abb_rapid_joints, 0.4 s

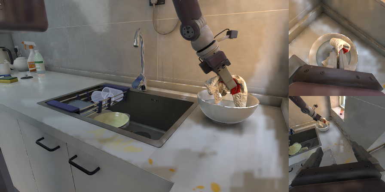R joints -10 2 56 105 113 52 11, 400 40 1150, 33 80 -50, 94 -32 10, 94. L joints 53 52 39 61 116 17 42, 439 605 950, 53 28 -80, 47 -88 0, 9. Torso joints 876. Camera 490 -2 1097, -51 80 -33, 84 54 -1
T_ROB_R: MoveAbsJ [-10.2,2.1,56.3,105.0,112.7,52.5,10.9], vmax, fine, tool0;
T_ROB_R: g_MoveTo 94.0;
T_ROB_L: MoveAbsJ [53.5,52.5,39.5,61.2,115.7,16.6,42.1], vmax, fine, tool0;
T_ROB_L: g_MoveTo 9.4;
Set_torso [875.9];

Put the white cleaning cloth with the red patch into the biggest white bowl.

T_ROB_L: MoveAbsJ [53.5,62.9,41.6,49.7,120.0,17.3,37.8], vmax, fine, tool0;
T_ROB_L: g_MoveTo 5.4;
